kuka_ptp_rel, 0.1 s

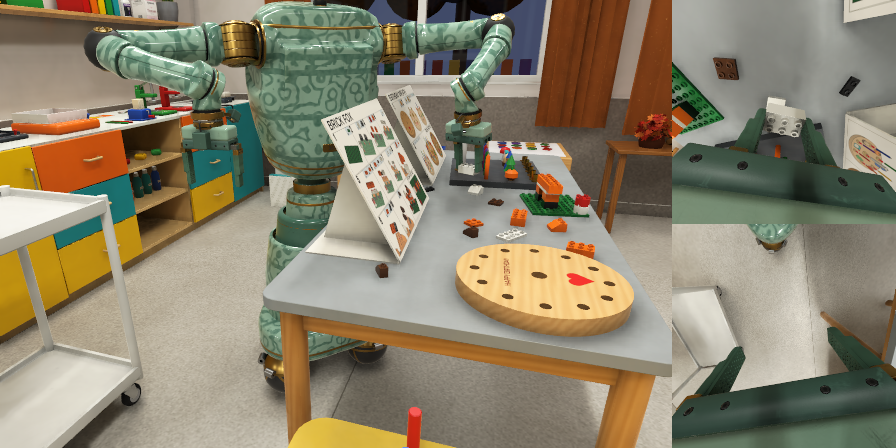R joints 111 91 -118 132 -129 92 -123, 334 -388 851, -1 0 -100, 68 74 0, 110. L joints 111 47 -126 114 -122 87 -33, 432 279 823, -7 20 -98, -96 -28 1, 46. Torso joints 264. Base. Camera 1338 -593 1110, -83 43 -35, 46 89 -1

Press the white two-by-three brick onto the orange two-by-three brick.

R: PTP_REL {A1 -0.08, A2 -0.10, A3 -0.08, A4 -0.05, A5 -0.01, A6 -0.13, A7 0.12}
L: PTP_REL {A1 0.60, A2 0.78, A3 -0.02, A4 -3.25, A5 0.26, A6 -0.84, A7 -10.00}
L: GRIP(36.3)
